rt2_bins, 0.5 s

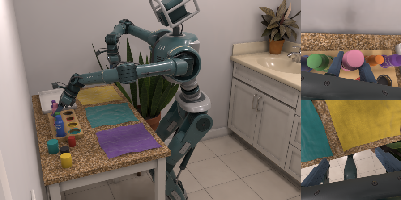R 365 -176 160, 0 0 -100, 11 -99 0, 110. L 686 152 87, 61 -1 -79, -3 -100 -1, 35. Base. Camera 478 1645 785, -17 -90 -40, -98 19 -1

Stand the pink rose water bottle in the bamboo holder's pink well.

0 128 128 128 128 128 128 0 128 128 125 128 128 128 180 128 128 128
